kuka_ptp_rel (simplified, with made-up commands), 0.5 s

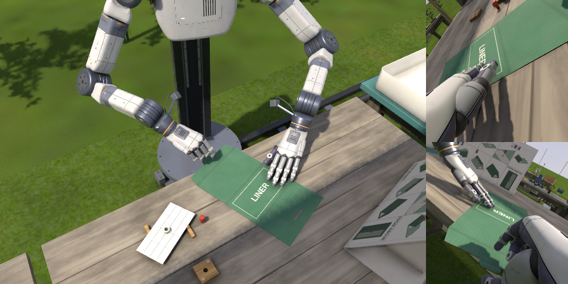R joints 15 32 -30 108 57 -46 -7, 513 -73 25, 10 41 -91, 73 58 35, 25, tips 15 19 124, 15 75 125, 6 43 75, -10 40 66, -22 39 60. L joints 34 41 -46 92 57 -49 -9, 583 173 -22, 7 -6 -100, -74 66 -10, 32, tips 55 -104 74, 27 -145 95, 4 -156 99, -18 -145 98, -39 -121 88. Torso joints 685. Base. Camera 1267 -221 923, -66 15 -74, 23 97 -1

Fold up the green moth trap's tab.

R: PTP_REL {A1 -0.67, A2 0.01, A3 0.06, A4 -0.34, A5 0.31, A6 1.62, A7 -1.25}
L: PTP_REL {A1 -0.34, A2 0.15, A3 -0.04, A4 -0.19, A5 0.16, A6 0.48, A7 -0.35}
L: GRIP(30.6)
L: SET_middle({middle_x -0.8, middle_y 1.9, middle_z 1.6})
L: SET_ring({ring_x -0.1, ring_y 0.5, ring_z -1.1})
